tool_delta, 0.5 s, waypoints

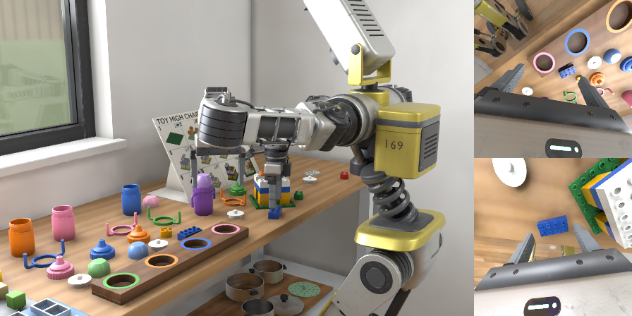R 112 494 1541, 0 100 0, 24 0 97, 77. L -50 375 1326, 0 100 0, -99 0 -17, 107. Base. Camera 545, 0 23 97, 100 0 0

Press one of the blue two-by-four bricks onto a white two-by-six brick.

R499500535500500500500 L500500500 B500500500
